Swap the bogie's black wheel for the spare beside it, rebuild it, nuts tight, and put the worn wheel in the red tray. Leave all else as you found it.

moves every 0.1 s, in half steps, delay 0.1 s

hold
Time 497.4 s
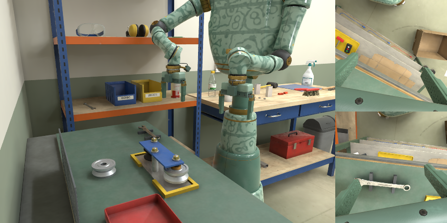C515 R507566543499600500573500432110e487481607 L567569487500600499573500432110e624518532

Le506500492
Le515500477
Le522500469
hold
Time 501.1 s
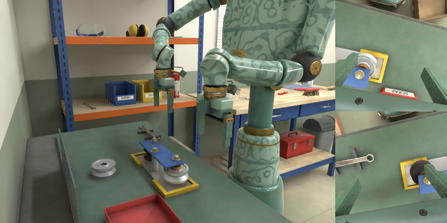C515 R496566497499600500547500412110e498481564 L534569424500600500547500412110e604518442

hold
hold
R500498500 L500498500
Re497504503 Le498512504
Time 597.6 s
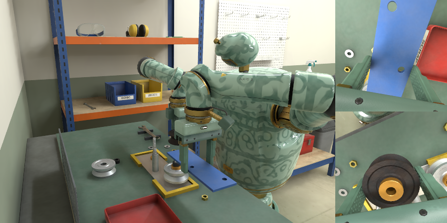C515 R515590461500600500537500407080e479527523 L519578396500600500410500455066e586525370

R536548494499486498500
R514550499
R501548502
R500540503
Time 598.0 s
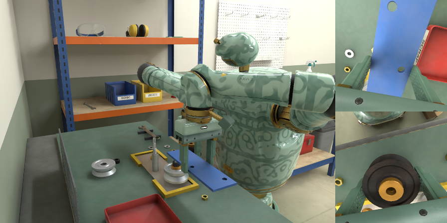C515 R521601460501600500544500410080e479533518 L519578396500600500410500455066e586525370

R501530502
R501520502
R501506502
hold
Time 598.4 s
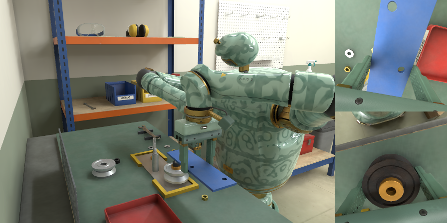C515 R521608460501600500544500410080e478536517 L519578396500600500410500455066e586525370

hold
R501502502500500500511
hold
hold
hold
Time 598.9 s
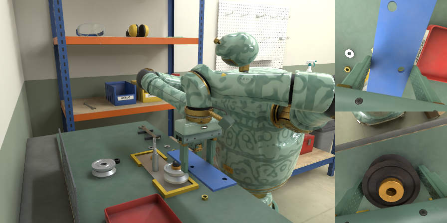C515 R521608460501600500544500410091e478537517 L519578396500600500410500455066e586525370

R501490502
R501474502
R504460502
R504456502
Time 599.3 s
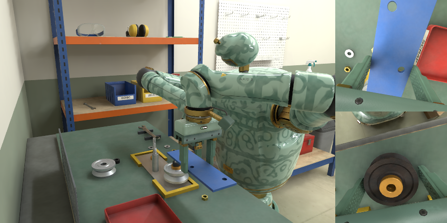C515 R521604460501600500544500410091e478534518 L519578396500600500410500455066e586525370

R501466502
hold
R501496502
hold
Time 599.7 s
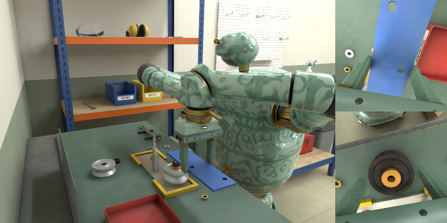C515 R521600460501600500544500410091e479531518 L519578396500600500410500455066e586525370

R503498503498500501460
R501498502498500501460
R501498502500500500460
hold
hold
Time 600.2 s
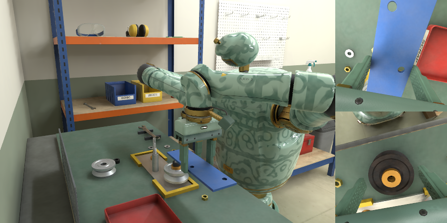C515 R521600460500600500544500410091e479531519 L519578396500600500410500455066e586525370

hold
R501500502500500500460
R501500502500500500460
R501498502500500500463
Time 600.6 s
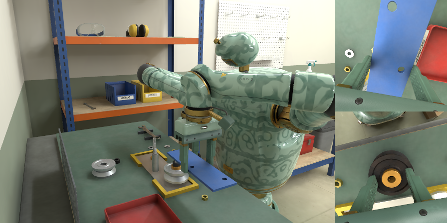C515 R521600460501600500544500410029e479531519 L519578396500600500410500455066e586525370

hold
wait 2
R500470500
R493440498
R467432494498508501500
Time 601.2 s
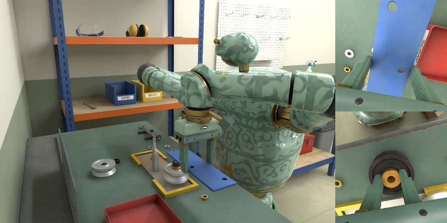C515 R520596460501600500544500410029e480528520 L519578396500600500410500455066e586525370

R437440489500514500500
R411450483500520500500
R399456477500522500500
R393460477498524501500
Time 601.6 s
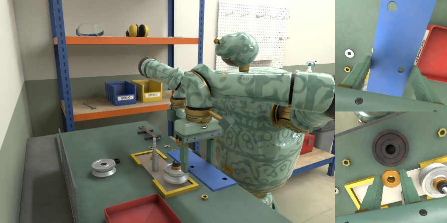C515 R506584456501600500534500406029e480523525 L519578396500600500410500455066e586525370

R393466477498524501500
R390488476498524501500
R387510476500524500500
R390528476501524502500
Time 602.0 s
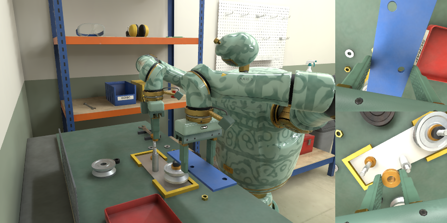C515 R483580451501600500518500402029e480524524 L520578396500600500410500455066e586525370

R390536476500524503500
R393542477500524503500
R393542477498524501500
R404538478500522503500
